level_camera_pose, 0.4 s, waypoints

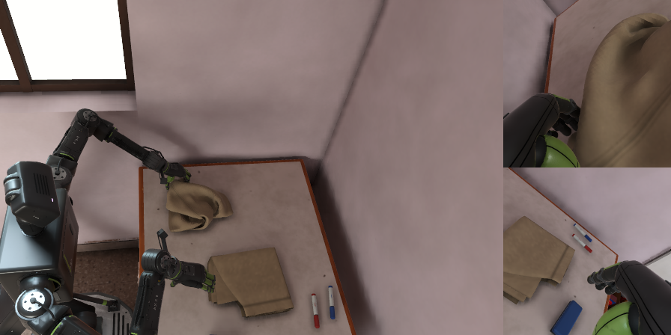R -20 1333 604, 0 100 0, 99 0 16, 96, tips 15 -12 123, 21 106 124, 4 106 125, -13 107 122, -28 104 102. L -130 1629 1202, 0 100 -1, -91 -1 -41, 71, tips 15 -4 124, 21 -89 125, 4 -91 125, -12 -91 122, -27 -89 109. Base. Camera 1673, 10 77 63, 99 -13 0
R495833401500600500599500516096t500500500i500500500m500500500r500500500l500500500 L467907551500600499409499459071t500500500i500500500m500500500r500500500l500500500 B500500500

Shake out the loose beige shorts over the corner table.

L467907551500600499409499459056t500491500i500508500m500508500r500508500l500511500
